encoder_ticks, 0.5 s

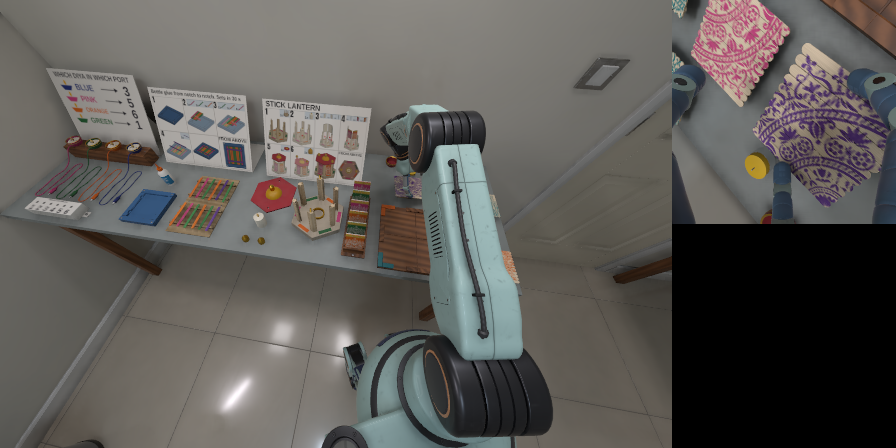R joints 13 56 65 -34 62 -65, 564 -267 74, -18 -49 -85, 27 81 -52, 117, tips 0 -73 147, 56 30 148, -56 30 148. Torso joints 287. Base. Camera 41 193 725, 53 -13 -84, -24 -97 0
2194,2686,2783,1659,2751,1307,117,0,-73,147,56,30,148,-56,30,148,287,0,0,2048

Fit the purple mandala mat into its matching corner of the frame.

2283,2493,3134,1691,2374,908,103,0,-73,146,43,27,149,-43,27,149,287,0,0,2048
